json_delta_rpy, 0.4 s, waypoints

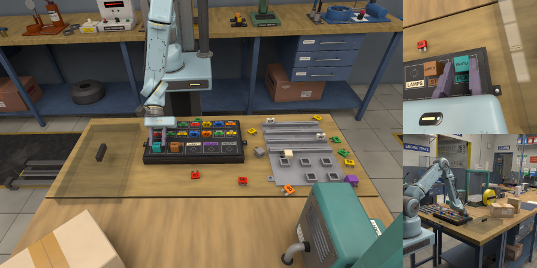R 627 0 923, 79 -3 -61, -3 -100 1, 30. Base. Camera 1229 185 1485, -75 -3 -66, 1 100 -5

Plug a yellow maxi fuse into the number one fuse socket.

{"arm": {"position": {"x": 0.0, "y": 0.1, "z": 19.4}, "rotation": {"roll": 0.4, "pitch": 0.1, "yaw": -0.5}}, "base": {"forward": 0.0, "left": 0.1, "turn_left": 0.0}}
